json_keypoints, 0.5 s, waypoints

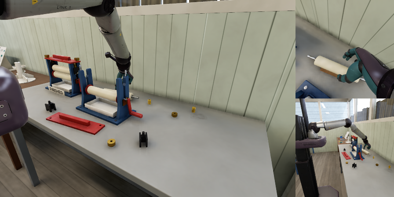R 747 257 79, -14 33 -93, 98 17 -9, 61, tips 15 9 124, 24 85 125, 7 86 125, -10 41 66, -22 39 60. Base. Camera 54 -357 397, 79 47 -40, 52 -85 2
{"arm": {"points": [763.7, 218.3, 191.5, 707.1, 250.6, 82.9, 787.1, 264.3, 75.8], "thumb": [15.2, 8.9, 124.3], "index": [24.2, 85.2, 125.2], "middle": [6.6, 85.5, 125.4], "ring": [-10.0, 40.6, 65.7], "little": [-21.6, 38.6, 59.8]}, "base": [0.0, 0.0, 0.000]}

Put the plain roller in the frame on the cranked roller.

{"arm": {"points": [757.4, 230.9, 155.8, 705.0, 263.4, 46.7, 776.3, 275.6, 40.2], "thumb": [15.2, 15.8, 123.8], "index": [23.7, 80.4, 125.2], "middle": [6.6, 80.7, 124.9], "ring": [-10.1, 40.5, 64.8], "little": [-21.4, 38.6, 59.9]}, "base": [0.3, 0.6, 0.000]}
